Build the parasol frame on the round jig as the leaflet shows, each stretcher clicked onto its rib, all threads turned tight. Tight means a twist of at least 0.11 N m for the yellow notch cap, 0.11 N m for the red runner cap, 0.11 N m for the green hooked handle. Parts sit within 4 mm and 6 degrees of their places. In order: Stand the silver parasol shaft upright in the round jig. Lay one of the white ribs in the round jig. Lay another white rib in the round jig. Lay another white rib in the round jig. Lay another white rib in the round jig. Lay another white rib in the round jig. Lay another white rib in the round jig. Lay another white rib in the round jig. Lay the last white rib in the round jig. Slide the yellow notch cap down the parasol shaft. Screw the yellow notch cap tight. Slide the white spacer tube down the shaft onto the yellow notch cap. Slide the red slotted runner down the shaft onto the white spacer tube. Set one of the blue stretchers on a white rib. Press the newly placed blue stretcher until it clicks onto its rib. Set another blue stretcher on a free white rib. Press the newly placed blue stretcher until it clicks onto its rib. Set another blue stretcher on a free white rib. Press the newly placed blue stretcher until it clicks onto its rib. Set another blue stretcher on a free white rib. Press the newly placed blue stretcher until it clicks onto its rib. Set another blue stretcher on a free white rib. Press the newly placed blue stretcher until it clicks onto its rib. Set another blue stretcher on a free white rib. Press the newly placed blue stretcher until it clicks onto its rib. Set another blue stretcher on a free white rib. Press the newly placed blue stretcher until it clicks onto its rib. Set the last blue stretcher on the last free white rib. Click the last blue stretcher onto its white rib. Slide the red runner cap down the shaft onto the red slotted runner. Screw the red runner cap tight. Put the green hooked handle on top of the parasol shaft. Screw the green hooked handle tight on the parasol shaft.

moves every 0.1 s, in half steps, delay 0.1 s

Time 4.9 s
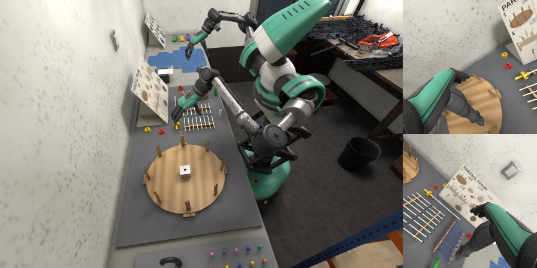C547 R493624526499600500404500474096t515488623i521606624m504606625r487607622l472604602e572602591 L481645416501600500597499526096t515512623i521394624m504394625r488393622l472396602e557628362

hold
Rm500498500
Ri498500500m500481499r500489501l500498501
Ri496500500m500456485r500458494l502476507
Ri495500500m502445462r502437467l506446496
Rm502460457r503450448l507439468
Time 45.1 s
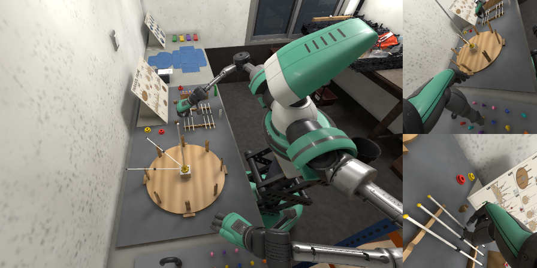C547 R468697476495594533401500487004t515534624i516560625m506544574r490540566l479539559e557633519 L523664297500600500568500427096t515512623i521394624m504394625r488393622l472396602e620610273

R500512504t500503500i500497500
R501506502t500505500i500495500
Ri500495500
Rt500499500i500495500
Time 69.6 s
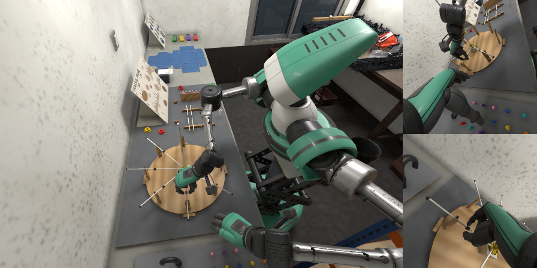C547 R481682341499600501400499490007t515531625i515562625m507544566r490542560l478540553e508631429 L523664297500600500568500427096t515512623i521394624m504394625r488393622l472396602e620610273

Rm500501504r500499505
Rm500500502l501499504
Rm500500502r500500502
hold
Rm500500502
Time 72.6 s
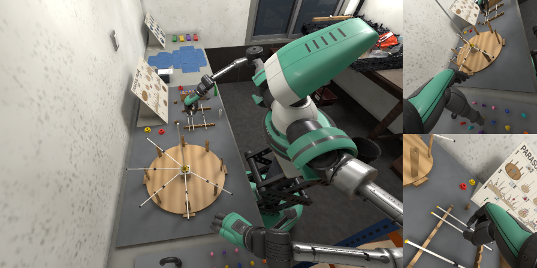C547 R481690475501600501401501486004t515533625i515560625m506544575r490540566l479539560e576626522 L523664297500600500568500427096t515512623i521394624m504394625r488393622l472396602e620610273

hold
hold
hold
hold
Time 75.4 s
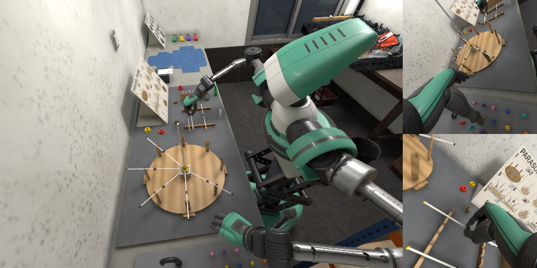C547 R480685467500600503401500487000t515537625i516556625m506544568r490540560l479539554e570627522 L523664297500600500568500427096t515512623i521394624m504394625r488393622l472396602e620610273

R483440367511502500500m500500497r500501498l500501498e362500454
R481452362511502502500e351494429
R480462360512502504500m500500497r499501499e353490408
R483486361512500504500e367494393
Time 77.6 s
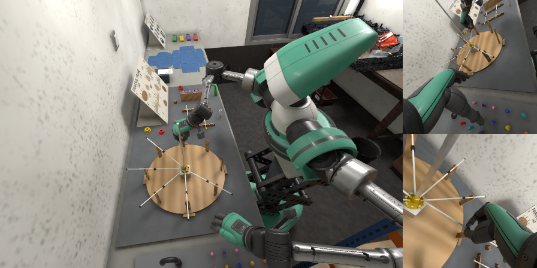C547 R472677408497598521401499490000t515537625i516556625m506545563r490542556l478541551e515629485 L523664297500600500568500427096t515512623i521394624m504394625r488393622l472396602e620610273

R502516495
R501514497498500501500
R502512499
R500510500t501507498i501494498r500501500
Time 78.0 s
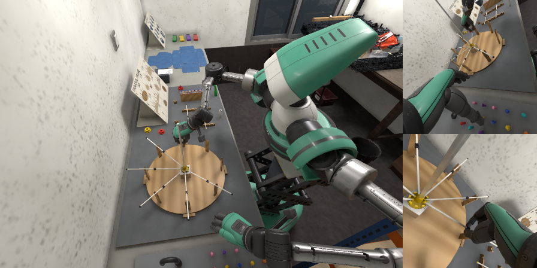C547 R472680406496598521401498489000t515537625i516556625m506545563r490542556l478541551e515631484 L523664297500600500568500427096t515512623i521394624m504394625r488393622l472396602e620610273

R500506500t500502499i500498499
R500502500t500499500i500501500r500499500
Rt500499500i500501500r500499500
Rt500498500i500502500
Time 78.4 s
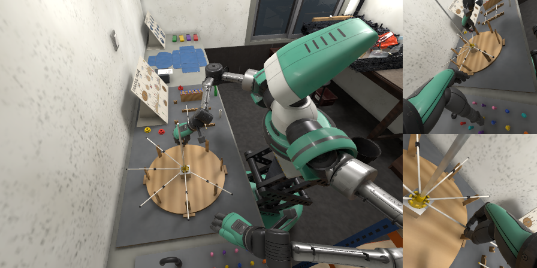C547 R472681406496598520401498489000t515536625i516557625m506545563r490542556l478541551e515631484 L523664297500600500568500427096t515512623i521394624m504394625r488393622l472396602e620610273

Rt500498500i499502500
Rt500496500i499504500
Rm500499503r500499502l500499501
Rr500499504l500499503
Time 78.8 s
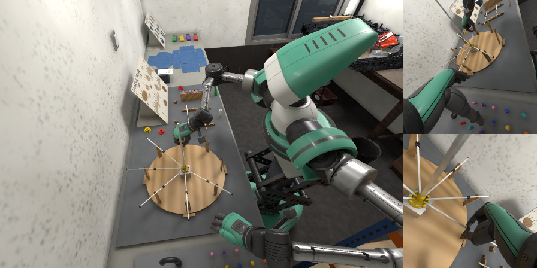C547 R472682406496598520401498489005t515533625i516560625m506545563r490542556l478541551e515631484 L523664297500600500568500427096t515512623i521394624m504394625r488393622l472396602e620610273

Rm500499507
Ri500501500m500499504r500500506l501499506
Rl501499504
Rm500500502r500500504l500500503
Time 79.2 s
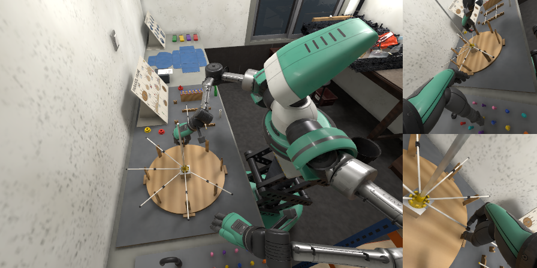C547 R472681406496598520401498489006t515532625i515562625m507543569r490540562l478539556e515631484 L523664297500600500568500427096t515512623i521394624m504394625r488393622l472396602e620610273

Rr500500502l500500502
Rm500500502r500500502
R500498500m500500502
R501488502m500500502l501500501
R502474506497500499500t500502500i500498500m500500503
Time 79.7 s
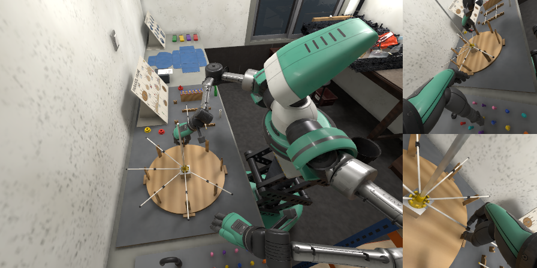C547 R472681406496598520401498489007t515531625i515562625m507543571r490541566l478539559e515631484 L523664297500600500568500427096t515512623i521394624m504394625r488393622l472396602e620610273

R504456522493500498500t500505499i500497499e517478534
R507444547488498496500t500501500i500499500
R512446577482498492500
R521462599477500490500i500500501
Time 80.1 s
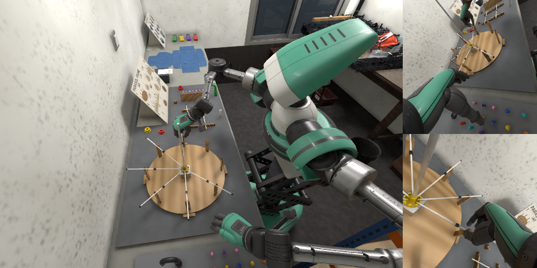C547 R474672413498599514401499488003t515534624i516561625m507543574r490541566l479539560e518628491 L523664297500600500568500427096t515512623i521394624m504394625r488393622l472396602e620610273

R527484614477500490500
R530502617477500490500
R534516616477500490500
R536526615477500492500
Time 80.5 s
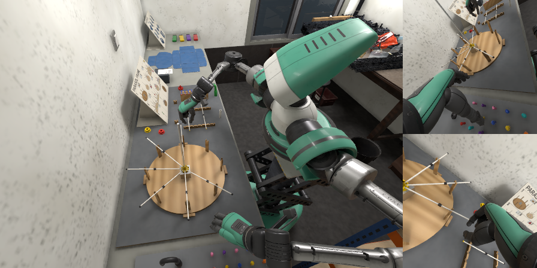C547 R480670436505600496401504488004t515533625i516560626m507543574r490541566l479539560e542628512 L523664297500600500568500427096t515512623i521394624m504394625r488393622l472396602e620610273

R535534613479502495500
R536540610480502499500
R537544608481500501500e637488512
R540550605482500503500e619492497
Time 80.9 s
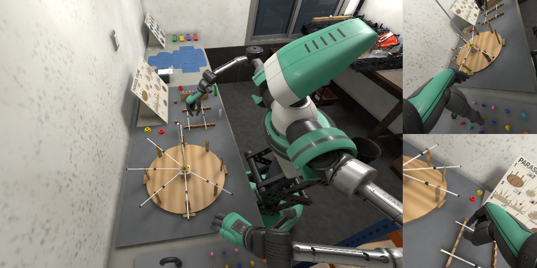C547 R488677459507598481401505487004t515533625i516560626m507543574r490541566l479539560e573626522 L523664297500600500568500427096t515512623i521394624m504394625r488393622l472396602e620610273

R541556600484500504500e603494490
R540562592489500504500
R534558573493500503500
R526546552
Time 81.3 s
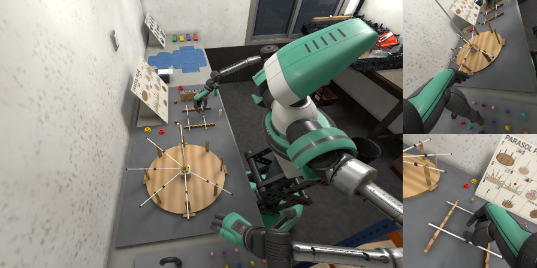C547 R496689479504595470401500487004t515533625i516560626m507543574r490541566l479539560e595624520 L523664297500600500568500427096t515512623i521394624m504394625r488393622l472396602e620610273

R515528528
R505510509501500502500
hold
hold
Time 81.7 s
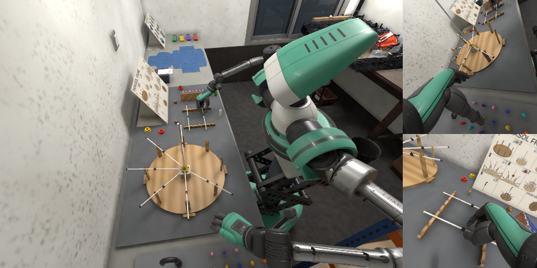C547 R499694484503595469401499487004t515533625i516560626m507543574r490541566l479539560e600624519 L523664297500600500568500427096t515512623i521394624m504394625r488393622l472396602e620610273

R500504496
R500510494501498497500
R500516494
R500518494
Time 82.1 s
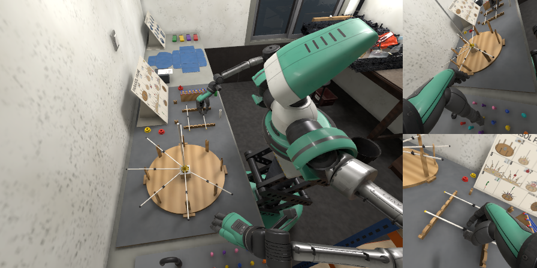C547 R499696483504595470401500486004t515533625i516560626m507543574r490541566l479539560e599624519 L523664297500600500568500427096t515512623i521394624m504394625r488393622l472396602e620610273

R502516493
R500512496t500504500i500496500
R499506498t500506500i500494500
Rt500506500i501494500
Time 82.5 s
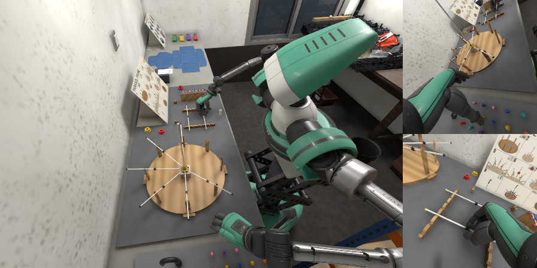C547 R499699482504595470401500486001t515535625i516558626m507543574r490541566l479539560e597624520 L523664297500600500568500427096t515512623i521394624m504394625r488393622l472396602e620610273

Rt500501499i501493499
Rt501505498i501495498
Rt501510497i501491497m500500497r500500497l500500498
R502498499t501511497i501492497
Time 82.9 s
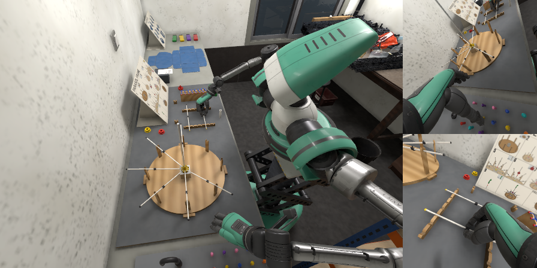C547 R499699482504595470401500486000t515536625i516555626m507543574r490541566l479539560e597624520 L523664297500600500568500427096t515512623i521394624m504394625r488393622l472396602e620610273

R499486498i502491497m500500497r500500497l501500497
R495472493500502500500m500500497r500500497
R485452478503506497500m500500497l501501498e499500503
R479438457506512493500m500500497r500500497l500500498e478502504
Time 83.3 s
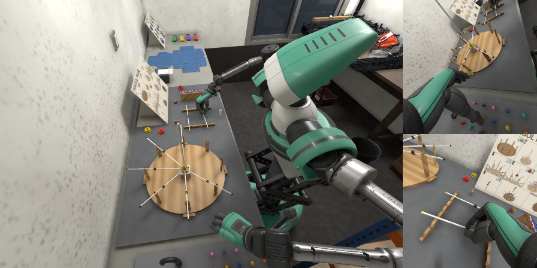C547 R498695481504595470401501487000t515537624i517555626m507543570r490541562l479539556e597624520 L523664297500600500568500427096t515512623i521394624m504394625r488393622l472396602e620610273

R472432432509520486500e451502512
R470436415512526480500m500500497r500501497l500500498
R469442403511530479500
R475452396508532477500m500500497r500501497l500501498
